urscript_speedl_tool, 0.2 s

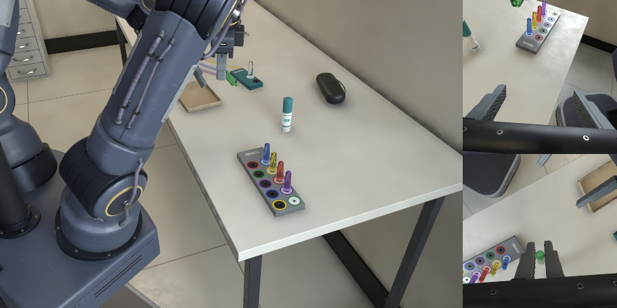R -22 444 883, -5 99 14, 1 -14 99, 12. L -114 524 950, 50 66 -56, -74 -1 -68, 95. Base. Camera 651, 0 61 79, 100 0 0

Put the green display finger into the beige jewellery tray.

speedl(in_tool([0.079, 0.191, 0.111, 0.04, -0.36, -0.43]), a=5) # right
rq_move(254) # right
speedl(in_tool([-0.104, 0.047, -0.197, 0.30, -0.06, -0.28]), a=5) # left
rq_move(35) # left
set_base([0.000, 0.000, 0.00])
